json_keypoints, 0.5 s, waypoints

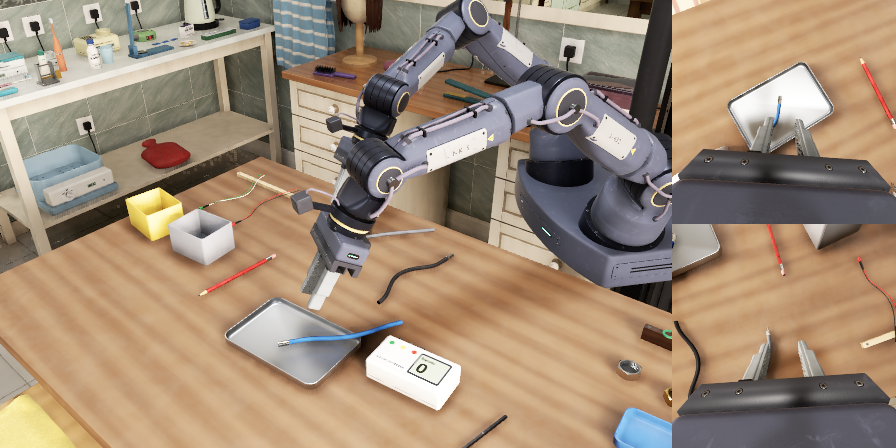R 634 94 72, 41 19 -89, 41 -91 0, 41. L 728 391 85, 46 7 -88, 15 -99 0, 30. Camera 781 1156 668, -10 -85 -51, -99 14 -3
{"right": {"points": [584.4, 72.1, 179.3, 621.7, 121.9, 72.4, 646.5, 66.7, 72.4]}, "left": {"points": [673.0, 383.3, 191.6, 732.0, 366.5, 85.5, 724.8, 415.7, 85.3]}}

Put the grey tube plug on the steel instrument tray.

{"right": {"points": [595.7, -37.9, 229.6, 628.4, 20.9, 122.4, 661.4, -52.4, 122.4]}, "left": {"points": [622.5, 265.1, 209.5, 681.7, 254.5, 102.7, 669.0, 302.6, 102.5]}}
